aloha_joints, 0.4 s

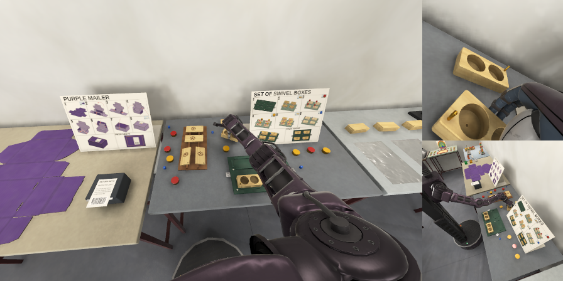R joints 48 25 -37 45 11 -61 60, 636 -335 32, 0 0 -100, 71 -70 1, 47, tips 13 10 104, 20 70 106, 5 70 105, -8 35 47, -18 35 42. Torso joints 708. Base. Camera 126 -28 646, 62 -22 -76, -33 -94 0
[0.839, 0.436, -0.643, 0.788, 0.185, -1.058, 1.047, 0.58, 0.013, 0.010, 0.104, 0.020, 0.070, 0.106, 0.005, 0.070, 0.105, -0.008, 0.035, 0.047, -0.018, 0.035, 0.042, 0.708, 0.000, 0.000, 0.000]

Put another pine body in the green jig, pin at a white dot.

[0.747, 0.633, -0.621, 1.267, 0.301, -1.328, 1.033, 0.39, 0.014, 0.032, 0.100, 0.019, 0.059, 0.104, 0.005, 0.058, 0.103, -0.009, 0.036, 0.047, -0.018, 0.035, 0.043, 0.707, 0.000, 0.000, 0.000]
